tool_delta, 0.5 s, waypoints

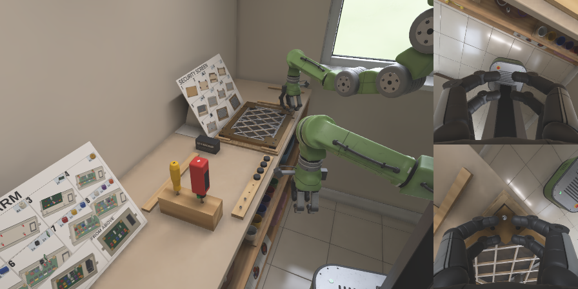R 346 634 1229, 0 100 0, 33 0 -94, 18, tips 18 -17 131, 18 17 131, -18 17 131, -18 -17 131. L 232 603 562, 0 100 0, 8 0 100, 16, tips 18 16 131, 18 -16 131, -18 -16 131, -18 16 131. Base. Camera 676, -2 56 83, 100 3 0

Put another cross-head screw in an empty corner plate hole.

R462548472500499499518t500491501i500509500m500510500r500491500 L593520503499500501501t500500500i500500499m500500500r500500500 B500500500
